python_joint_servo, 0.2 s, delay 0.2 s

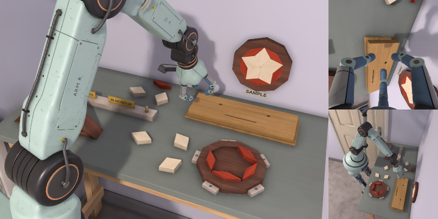R joints -1 13 110 -1 22 7, 533 11 979, 43 1 -90, 90 -10 43, 43, tips 0 -29 147, 26 15 146, -25 15 146. Torso joints 235. Base. Camera -283 -524 1621, 62 51 -59, 64 -77 1
arm.servo_j([-0.022, 0.225, 1.916, -0.013, 0.390, 0.127])
arm.gripper.move(0.043)
arm.move_thumb(0.000, -0.029, 0.147)
arm.move_index(0.026, 0.015, 0.146)
arm.move_middle(-0.025, 0.015, 0.146)
torso.move(0.235)
base.move(0.000, 0.000, 0.000)

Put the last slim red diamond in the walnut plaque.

arm.servo_j([-0.200, 0.344, 1.723, -0.083, 0.521, 0.241])
arm.move_thumb(0.000, -0.030, 0.146)
